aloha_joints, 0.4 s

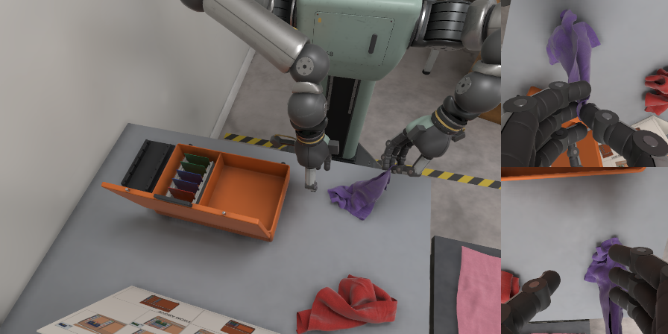R joints 131 16 -117 102 -58 36 -1, 501 -12 175, 0 14 -99, -100 -2 0, 46, tips 0 -32 145, 23 31 147, 0 31 147, -23 31 147. L joints 136 58 -112 128 -62 25 17, 459 163 211, 19 -38 -91, 88 47 -1, 0, tips 0 5 142, 23 -4 144, 0 -11 147, -23 -3 144. Torso joints 590. Base. Camera 959 26 896, -51 -23 -83, -29 95 -9
[2.374, 1.007, -1.954, 2.237, -1.087, 0.437, 0.291, 0.00, 0.000, 0.005, 0.142, 0.023, -0.004, 0.144, 0.000, -0.011, 0.147, -0.023, -0.003, 0.144, 2.285, 0.276, -2.040, 1.784, -1.005, 0.620, -0.026, 0.36, 0.000, -0.032, 0.145, 0.023, 0.031, 0.147, 0.000, 0.031, 0.147, -0.023, 0.031, 0.147, 0.590, 0.000, 0.000, 0.000]

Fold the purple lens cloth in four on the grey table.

[2.341, 1.106, -2.018, 2.249, -1.099, 0.381, 0.168, 0.00, 0.000, 0.000, 0.139, 0.023, -0.004, 0.144, 0.000, -0.002, 0.144, -0.023, -0.004, 0.144, 2.265, 0.201, -2.031, 1.751, -1.018, 0.611, 0.009, 0.36, 0.000, -0.033, 0.145, 0.023, 0.031, 0.147, 0.000, 0.031, 0.147, -0.023, 0.031, 0.147, 0.590, 0.000, 0.000, 0.000]
